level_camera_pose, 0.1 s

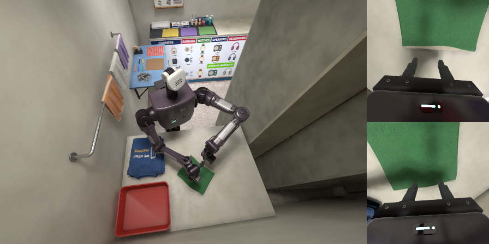R 61 1115 162, 5 99 -10, 76 -10 -65, 54. L 180 1113 298, 5 99 -10, -75 10 65, 54. Base. Camera 1212, -1 85 52, 100 2 0
R515779290505599490576490435054 L545778325505599490425510565054 B500500500

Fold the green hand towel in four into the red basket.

R512782288501600493578494437054 L540782323501600492423506563054
